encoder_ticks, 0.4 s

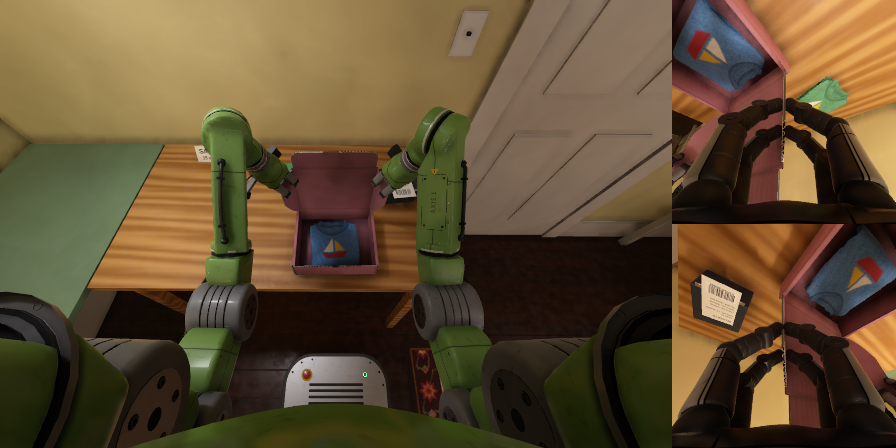R joints -2 -11 73 69 137 142 5, 556 -130 221, 34 21 -92, -61 79 -4, 0, tips 18 -7 146, 18 6 146, -18 7 146, -18 -6 146. L joints -1 -12 76 67 66 -140 -66, 556 135 222, 34 -21 -92, 60 80 4, 0, tips 18 6 146, 18 -7 146, -18 -7 147, -18 6 146. Torso joints 704. Base. Head 0 57. Camera 104 0 737, 54 0 -84, 0 -100 0
2024,1926,2878,2832,3607,3659,2108,0,18,-7,146,18,6,146,-18,7,146,-18,-6,146,2032,1911,2909,2807,2804,451,1301,0,18,6,146,18,-7,146,-18,-7,147,-18,6,146,704,0,0,2048,2048,2699

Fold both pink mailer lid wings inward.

2002,1891,2854,2913,3594,3629,2218,0,18,9,137,18,-16,133,-18,-18,133,-18,18,132,2010,1862,2906,2872,2737,495,1354,0,18,-11,137,18,17,132,-18,20,131,-18,-18,132,704,0,0,2048,2049,2699
